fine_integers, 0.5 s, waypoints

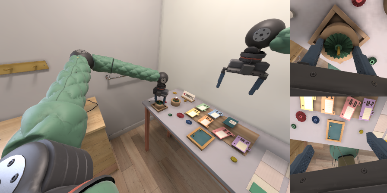R 696 -57 313, 0 0 -100, 0 -100 0, 110. L 742 328 52, 0 0 -100, 7 -100 0, 62. Camera 137 53 523, 69 48 -54, 57 -82 0
69581,-5705,31301,31392,-8,-26,11000,74225,32806,5182,-31358,-1155,-6,6153

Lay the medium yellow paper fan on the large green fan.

69584,-5702,31295,31403,-8,-12,11000,75004,32712,7841,-31346,-1154,-17,6153
